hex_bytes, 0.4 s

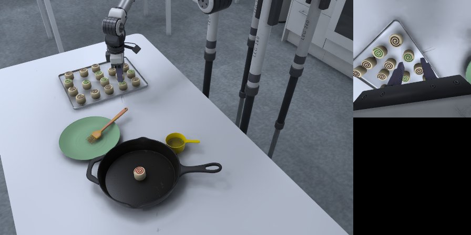R -239 760 1078, 1 100 0, 9 -1 -100, 44. Base. Camera 1590, 0 68 73, 100 0 0

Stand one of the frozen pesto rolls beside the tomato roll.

7ED7728998008008009A8800800800
